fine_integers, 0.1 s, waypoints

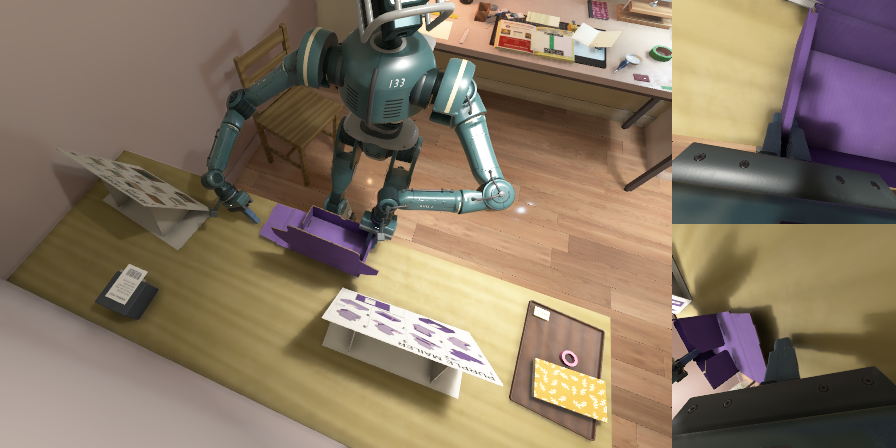R 489 -301 21, 10 62 -78, 2 -78 -62, 0. L 432 128 44, 32 -6 -95, 0 -100 6, 9. Base. Camera 854 187 1007, -41 -18 -89, -38 93 -2
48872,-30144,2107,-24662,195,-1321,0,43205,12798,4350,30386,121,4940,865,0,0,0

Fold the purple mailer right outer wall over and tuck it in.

48754,-28295,1850,-23842,237,-1305,0,43195,13080,3747,29970,371,4790,0,-1,-1,1
